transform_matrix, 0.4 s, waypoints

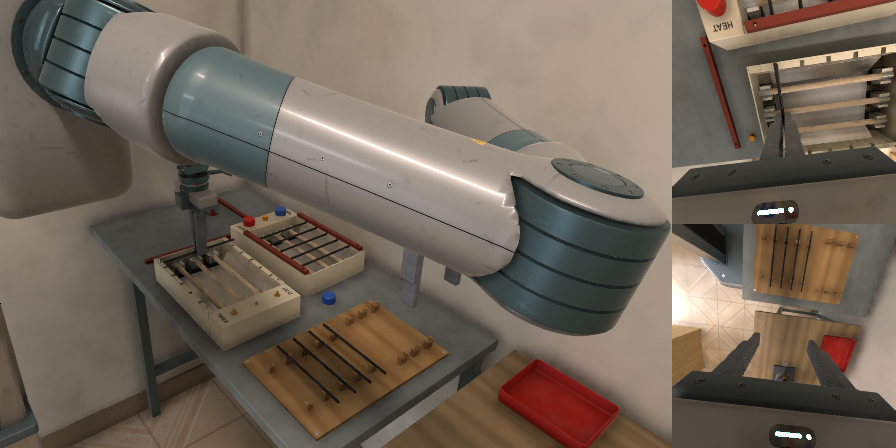R 444 -381 301, 0 0 -100, 100 0 0, 88. L 394 280 73, 1 0 -100, 1 -100 0, 5. Base. Camera -103 -767 725, 60 66 -45, 76 -65 5
right matrix: 0.002 1.000 0.000 0.444 1.000 -0.002 -0.002 -0.381 -0.002 0.000 -1.000 0.301; gripper: 0.088
left matrix: 1.000 0.008 0.013 0.394 0.008 -1.000 0.002 0.280 0.013 -0.002 -1.000 0.073; gripper: 0.005
base: 0.000 0.000 0.000

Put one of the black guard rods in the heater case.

left matrix: 1.000 0.008 0.014 0.392 0.008 -1.000 -0.001 0.281 0.014 0.001 -1.000 0.060; gripper: 0.000
